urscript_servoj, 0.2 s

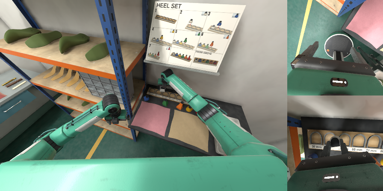R joints 51 19 -48 66 -146 81 39, 768 -194 92, 30 -4 -95, -13 -99 0, 30. L joints 31 33 -50 129 51 -115 69, 398 146 154, 0 0 -100, 0 -100 0, 110. Torso joints 743. Base. Camera 133 -1 730, 65 -1 -76, -2 -100 0
servoj([0.8872, 0.3245, -0.8311, 1.1531, -2.5407, 1.4218, 0.6744]) # right
rq_move(185) # right
servoj([0.5469, 0.5844, -0.8759, 2.2544, 0.8850, -2.0130, 1.2069]) # left
rq_move(0) # left
set_torso([0.743])
set_base([0.000, 0.000, 0.0000])

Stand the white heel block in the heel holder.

servoj([0.9821, 0.2071, -0.9701, 0.9704, -2.5336, 1.3608, 0.8781]) # right
rq_move(207) # right
set_base([0.000, 0.000, 0.0004])
